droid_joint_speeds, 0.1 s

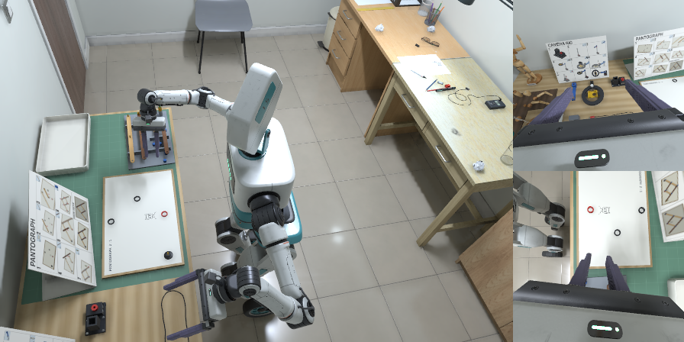R joints 49 56 -30 102 -88 102 -47, 450 -269 168, 4 41 -91, 99 -11 0, 36. L joints -30 65 84 124 -93 89 12, 381 503 377, 83 0 -56, 3 -100 4, 128. Torso joints 304. Base. Camera 299 891 1510, -17 -60 -78, -98 17 8

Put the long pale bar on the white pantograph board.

[0.47, 0.02, -0.54, -0.61, -0.39, 0.17, -0.71, 0.72, -0.01, -0.03, -0.01, 0.01, -0.01, -0.02, -0.01, 0.00, 0.008, 0.000, 0.000, 0.00]
